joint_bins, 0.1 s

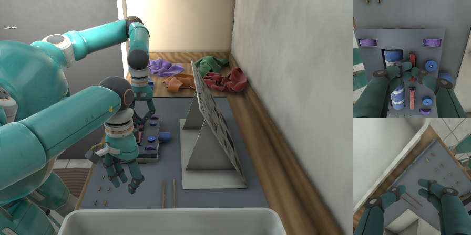R joints 91 95 -54 131 104 -90 -76, 379 -281 133, 0 0 -100, -73 69 0, 25, tips 0 -22 145, 12 20 146, -12 20 147. L joints 109 68 -80 131 -86 81 83, 378 138 69, -1 -1 -100, 100 -6 -1, 0, tips 0 6 142, 12 -9 145, -12 -7 145. Torso joints 401. Base. Camera 490 -807 606, 2 87 -49, 100 -2 0

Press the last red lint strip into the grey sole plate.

128 128 128 128 128 128 128 51 128 128 128 128 128 128 128 128 128 128 128 128 128 128 128 128 0 128 128 128 128 128 128 128 128 128 128 128 128 128
